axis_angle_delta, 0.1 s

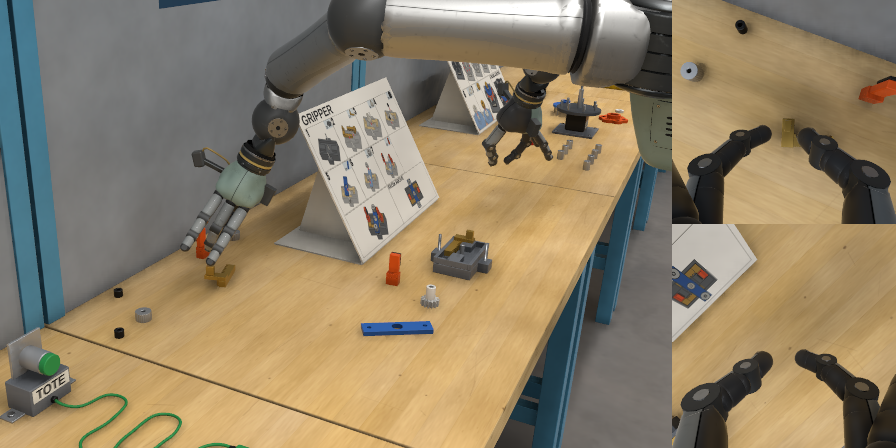R 502 -248 144, 35 -18 -92, -44 -90 0, 19, tips 0 -19 145, 23 103 129, 0 17 146, -23 102 129. L 708 369 87, 33 29 -90, 51 -85 -8, 22, tips 0 21 145, 23 -103 129, 0 -19 147, -23 -103 129. Base. Camera -223 1203 619, 58 -72 -37, -77 -64 4

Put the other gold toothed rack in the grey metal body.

right position: 0.0 0.0 0.0; gripper: 3.6; thumb: 0.0 -1.0 0.0; index: 0.0 -0.1 0.0; middle: 0.0 1.0 0.0; ring: 0.0 0.0 0.0
left position: 0.3 0.1 -1.7; rotation: 0.52 -0.44 0.73 0.7; gripper: 2.2; thumb: 0.0 0.0 0.0; index: 0.0 0.0 0.1; middle: 0.0 0.0 -0.1; ring: 0.0 0.0 0.0
